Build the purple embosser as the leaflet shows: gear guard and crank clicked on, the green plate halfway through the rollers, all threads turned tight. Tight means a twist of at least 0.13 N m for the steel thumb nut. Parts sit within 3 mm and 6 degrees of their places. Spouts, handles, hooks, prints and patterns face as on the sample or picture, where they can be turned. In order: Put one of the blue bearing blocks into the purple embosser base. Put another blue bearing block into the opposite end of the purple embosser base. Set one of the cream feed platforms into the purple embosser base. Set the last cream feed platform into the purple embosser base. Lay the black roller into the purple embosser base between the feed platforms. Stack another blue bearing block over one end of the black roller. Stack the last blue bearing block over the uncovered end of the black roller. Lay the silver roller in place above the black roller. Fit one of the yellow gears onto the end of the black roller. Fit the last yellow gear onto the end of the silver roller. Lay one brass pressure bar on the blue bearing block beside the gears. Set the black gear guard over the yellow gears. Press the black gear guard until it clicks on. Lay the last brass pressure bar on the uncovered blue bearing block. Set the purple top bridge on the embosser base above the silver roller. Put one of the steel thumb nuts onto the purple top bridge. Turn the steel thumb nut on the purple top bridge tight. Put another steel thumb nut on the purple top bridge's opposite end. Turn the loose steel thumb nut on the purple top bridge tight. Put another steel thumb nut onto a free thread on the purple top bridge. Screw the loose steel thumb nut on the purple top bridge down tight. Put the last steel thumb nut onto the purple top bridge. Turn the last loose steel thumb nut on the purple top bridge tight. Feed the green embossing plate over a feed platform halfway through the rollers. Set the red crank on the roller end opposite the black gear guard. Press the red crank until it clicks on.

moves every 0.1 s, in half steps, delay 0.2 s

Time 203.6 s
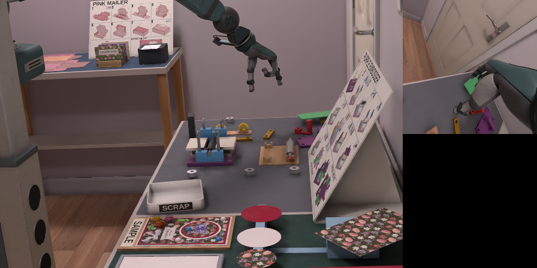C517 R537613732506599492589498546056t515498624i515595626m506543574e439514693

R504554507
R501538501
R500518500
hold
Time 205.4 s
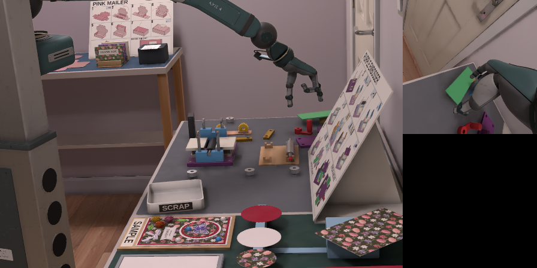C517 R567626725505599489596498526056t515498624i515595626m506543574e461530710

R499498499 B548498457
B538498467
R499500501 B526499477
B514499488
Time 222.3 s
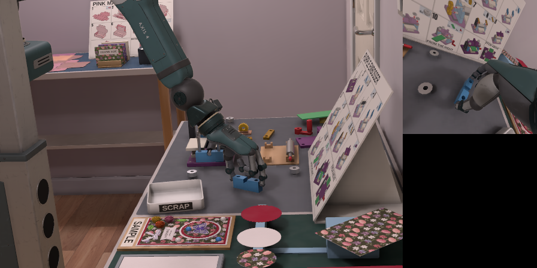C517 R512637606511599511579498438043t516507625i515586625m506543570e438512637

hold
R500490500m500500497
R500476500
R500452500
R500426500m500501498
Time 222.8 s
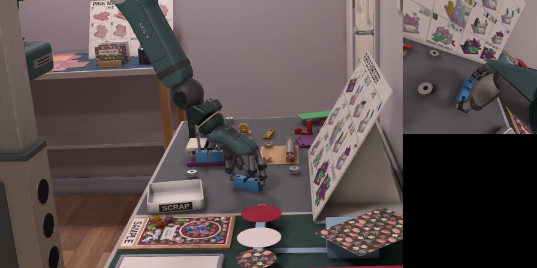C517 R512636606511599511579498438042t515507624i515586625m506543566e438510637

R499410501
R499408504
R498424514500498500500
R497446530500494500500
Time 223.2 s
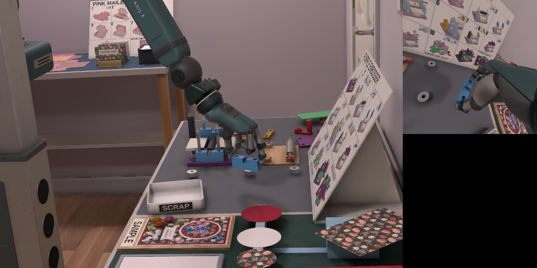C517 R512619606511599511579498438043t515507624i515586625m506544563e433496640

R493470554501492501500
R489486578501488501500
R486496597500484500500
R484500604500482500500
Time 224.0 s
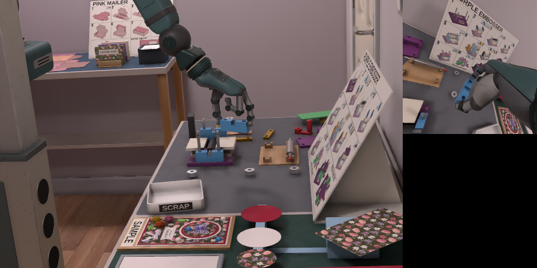C517 R507609634509599512587498452043t515507624i515586625m506544563e430484653

R486500608500480500500
R486500608501480501500
R486500608501480501500
R485500609500478500500
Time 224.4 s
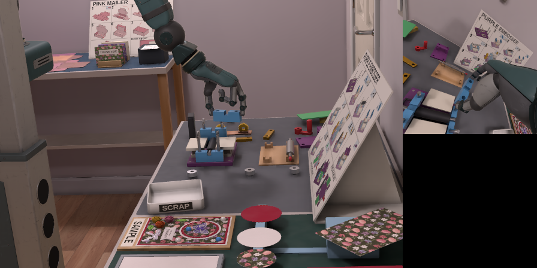C517 R503609659507599513594498467043t515507624i515586625m506544563e430480666

R486500602500480500500
R487500589500482500500t500525498m500501499
R491502568500486500500
R494506541
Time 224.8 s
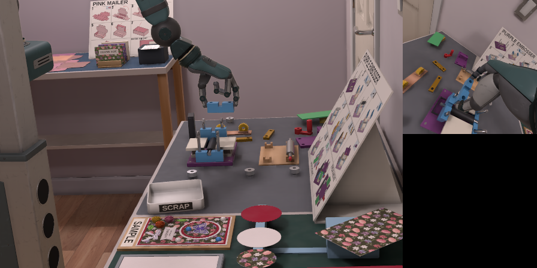C517 R500609678505599514598498480043t515507624i515586625m506544563e430479673

R496506521501496501500
hold
hold
hold
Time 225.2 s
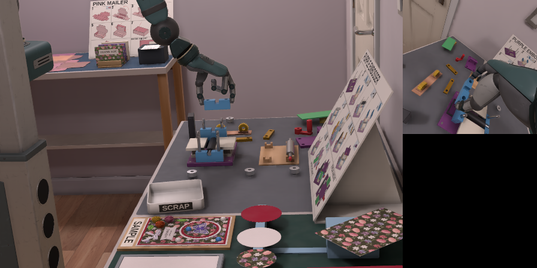C517 R499610688503599515599498487043t514507625i515586625m506545562e430480678

B496500500
B485500500
R500500497501500499500 B470500500
B456500500
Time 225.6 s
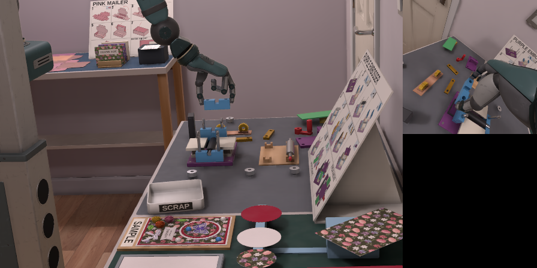C517 R499610688503599515599499487043t514507625i515586625m506545562e430480678

R498498496 B447500500
B444500499
B448500499
B456500500
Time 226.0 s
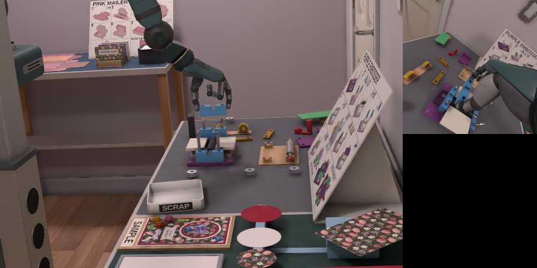C517 R495610671504599515599498487043t514507625i515586625m506545562e426480661

B468500500
B484500500
Rt503525497
hold
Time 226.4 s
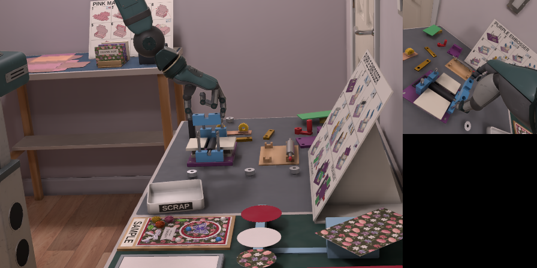C517 R491610651504599515599498487043t514507625i515586625m506545562e422480641

hold
R498500496500500500500
R500500497
hold
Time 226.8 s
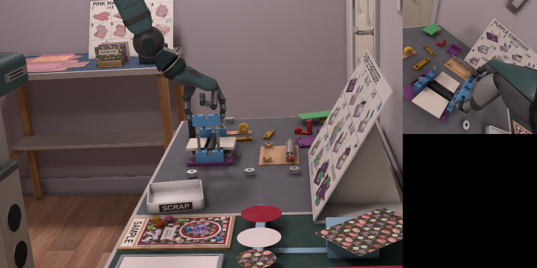C517 R491610652504599515599498487043t515507624i515586625m506545562e422480641

hold
hold
R499508499
R499516499
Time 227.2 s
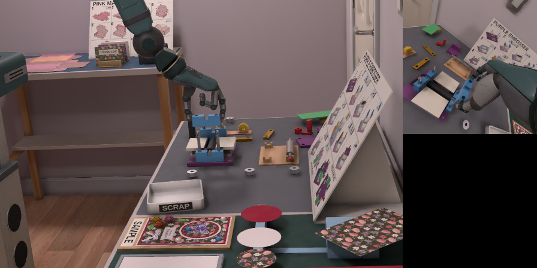C517 R491610651504599515599498487043t515507624i515586625m506545562e422480641

R499512499
hold
hold
hold
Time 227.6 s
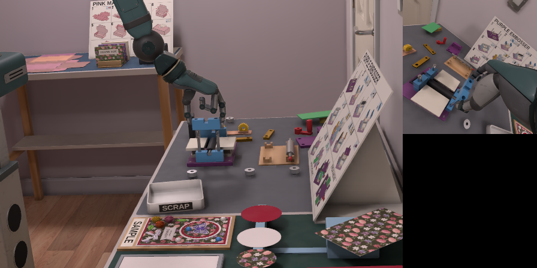C517 R491613651504599515599498487043t515507624i515586625m506545562e423481641

hold
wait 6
R501502501501500499500t500525498
R504504501
R504508501
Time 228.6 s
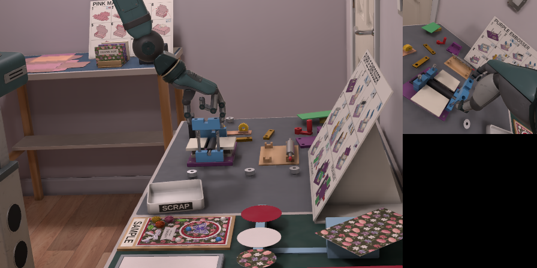C517 R490612651504599515599498487043t515507624i515586625m506545562e423481641

R500510500
R499510499
R500508500
R500506500
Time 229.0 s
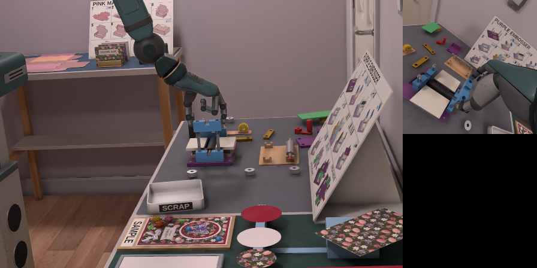C517 R491614651505599515599497487043t514507625i515586625m506545562e424483641

hold
hold
Rt502525497
hold
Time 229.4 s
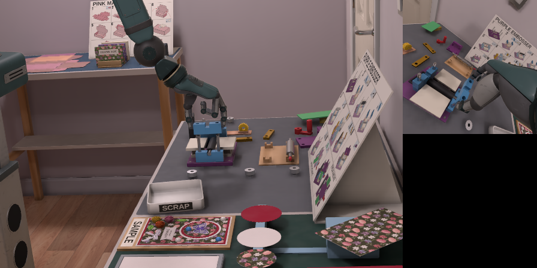C517 R491615651505599515599497487043t514507625i515586625m506545562e425484641

R500506500
R500514500
R500516500
R500512500
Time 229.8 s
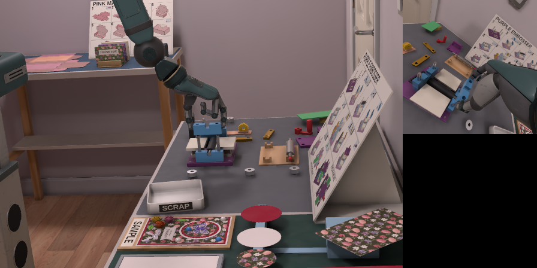C517 R491616651504599515599498487043t514507624i515586625m506545562e425484641

hold
hold
R500500500
hold
R500502500
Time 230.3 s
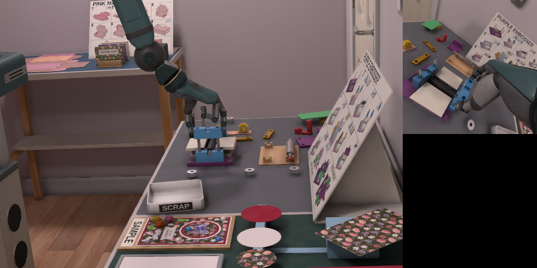C517 R491618651505599515599497487043t514507624i515586625m506545562e427486641

R500514500
R500526500
R500534500
R500536500
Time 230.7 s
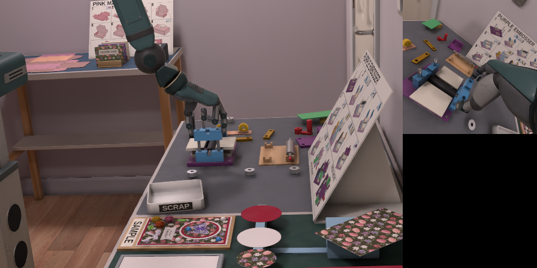C517 R491621651504599515599498487043t514507624i515586625m506545562e428489642

R500528500t503525498
R500518500
hold
hold
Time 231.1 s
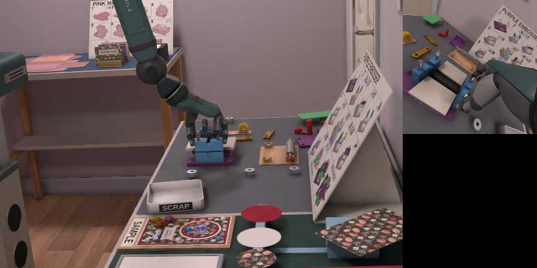C517 R491627651504599515599498487043t515507625i515586625m506545562e431493642

Rt501519499i501481499
Rt500506500i500494500
Rt500499500i500501500
Rt500497500i500503500
Rt500495500i500505500
Rt500494500i500507500m500499505
Rt500496500i500505500m500498507
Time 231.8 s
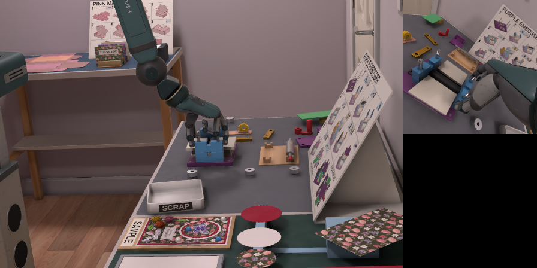C517 R491628651504599515599498487049t515503625i515589625m506545562e431494642

Rm500499508
R500498500m500500507
R500488500m500500505
R499474499
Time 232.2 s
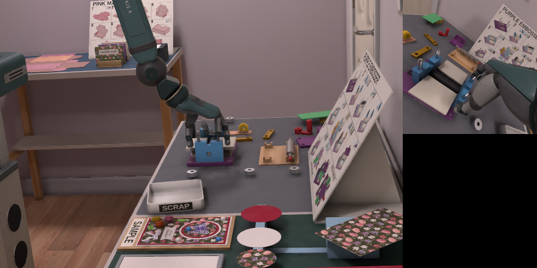C517 R491628651504599515599498487054t515500625i515594625m506544570e431494642

R499456499
R500446500m500500501
R500454500
R500468500
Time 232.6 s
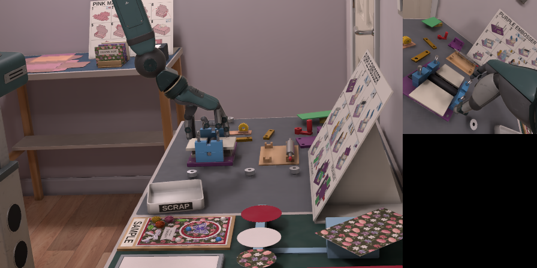C517 R491619651505599515599497487054t515500625i515594625m506543574e427487641

R500484500
R500496500
hold
hold
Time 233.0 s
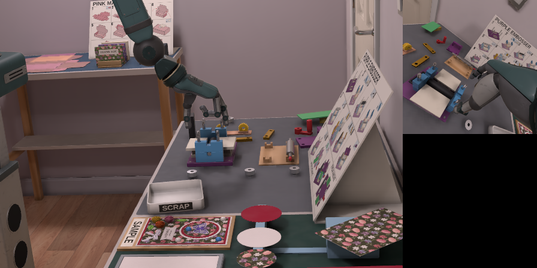C517 R491615651505599515599497487054t515500625i515594625m506543574e425483641

hold
Rt500499500i501502500m500500504
Rt500495500i504506500m499505522
Rt500491499i506509499m498528543
Rt500490499i507509499m498552545
Ri506506499m498552529
Rt500496499m503538509
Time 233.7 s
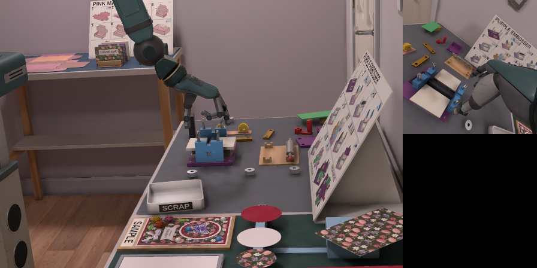C517 R491615651505599515599497487070t515493624i519601625m504555607e425483641

Rm503519501
Rm502509499
hold
R500498500t500510501i500495501m500495499
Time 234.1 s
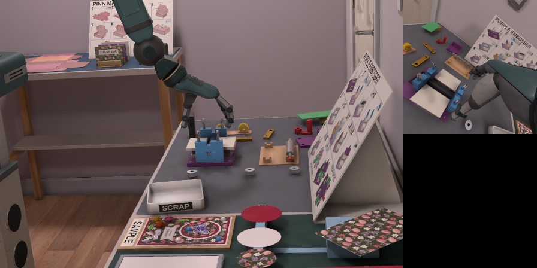C517 R491615651505599515599497487096t515488623i524606624m506604626e425483641

R500492500t500517501i500488501m500488500
R500486500i500487501m500487500
Rt500513500i500489500m500487500
Rt500514500i500489500m500488500
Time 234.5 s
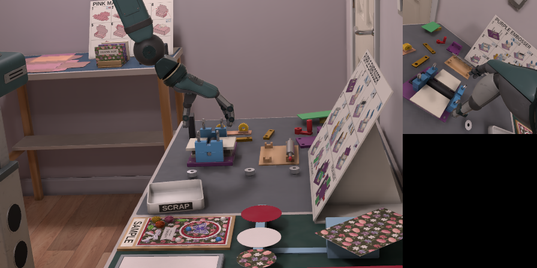C517 R491614651505599515599497487089t515496624i524600626m506600625e424483641

R500500500t500515500i500489500m500488500
Rt500514500i500489500m500488500
Ri500489500m500488500
Rt500502500i500489500m500489500
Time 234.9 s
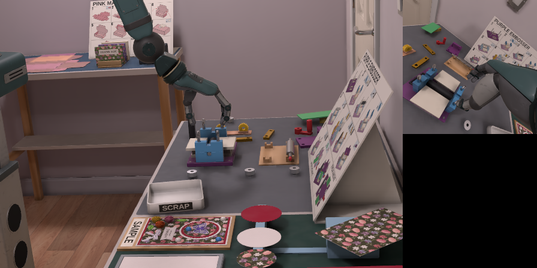C517 R491613651504599515599498487056t515514624i524585626m506585625e424482641

Rt500501500i500494500m500495500 B505500500
Rt500498500i500498500m500499500 B516500500
Rt500508499i499496499m500497499 B531500500
R500502506500500500500t500502500i500498500m500499500 B545500500
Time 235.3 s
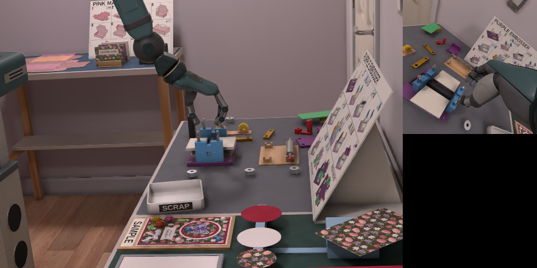C517 R491613652505599515599497487036t515521624i524572626m506572625e424482642

R502502504t500508499i499495499m500496499 B553500500
Rt500499500i501500500m500501500 B556500500
Rt500498500i500501500m500500501 B553500500
B547500499
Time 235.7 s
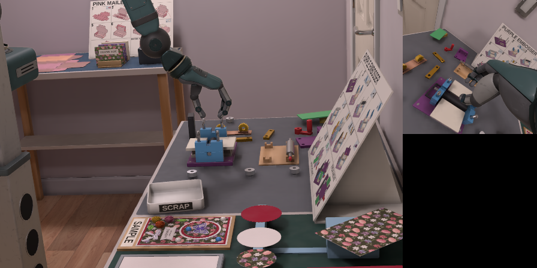C517 R495613669505599515599497487030t515525624i524570625m506570625e428482659

B535500499
B520500500
hold
hold
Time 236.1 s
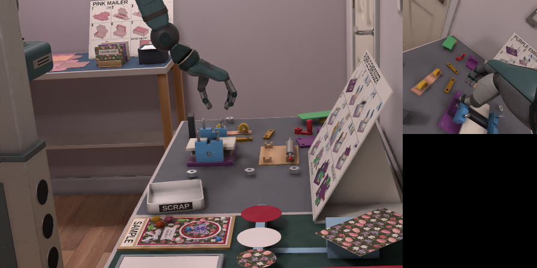C517 R500613690505599515599497487032t515523624i524570625m506570626e432482680

hold
hold
hold
hold
